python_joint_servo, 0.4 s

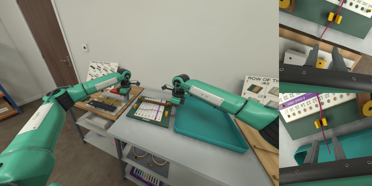R joints 93 13 -84 74 -89 96 -20, 666 -6 871, 0 2 -100, 99 -16 0, 31. L joints 91 47 -80 82 -91 99 -48, 673 339 869, 1 -1 -100, -99 -13 0, 31. Torso joints 451. Base. Head 21 29. Camera 142 34 1269, 82 31 -48, 35 -94 0
right.servo_j([1.629, 0.227, -1.470, 1.283, -1.546, 1.678, -0.350])
right.gripper.move(0.031)
left.servo_j([1.581, 0.828, -1.403, 1.435, -1.583, 1.729, -0.839])
left.gripper.move(0.031)
torso.move(0.451)
base.move(0.000, 0.000, 0.000)
head.move(0.362, 0.498)

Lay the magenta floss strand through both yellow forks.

right.servo_j([1.613, 0.475, -1.328, 1.556, -1.487, 1.549, -0.221])
right.gripper.move(0.054)
left.servo_j([1.571, 1.007, -1.265, 1.463, -1.388, 1.682, -0.853])
left.gripper.move(0.054)
head.move(0.361, 0.499)
